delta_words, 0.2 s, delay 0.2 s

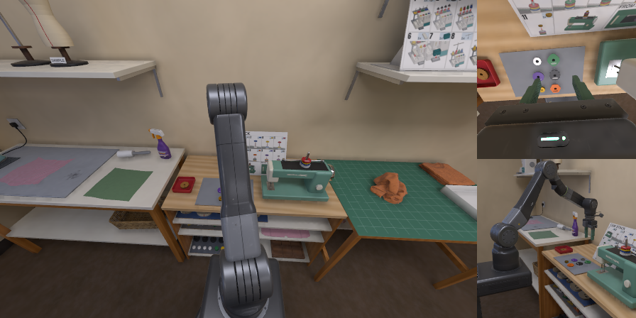R -17 574 722, 0 100 0, 100 0 -4, 63. Base. Camera 776, 0 62 79, 100 0 0

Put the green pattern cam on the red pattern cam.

R left 13 down 99 away 2 tipaway 0
